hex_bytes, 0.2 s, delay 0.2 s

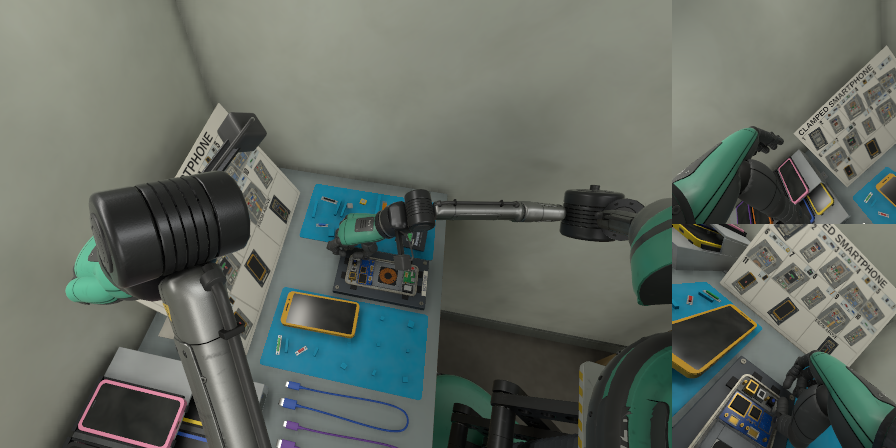R 24 746 404, -11 99 1, -98 -11 16, 5, tips 18 33 106, 18 62 108, 6 43 74, -10 40 66, -21 39 60. L -181 363 161, 0 100 0, 94 0 -35, 96, tips 15 12 123, 21 -106 124, 4 -106 125, -13 -107 122, -28 -104 102. Base. Camera 1617, -1 84 55, 100 1 0

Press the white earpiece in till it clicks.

80C7FA864800800800F1D8008008008008008008008008008008008008008008007FF8057FE800800800000800800800800800800800800800800800800800800800800800800
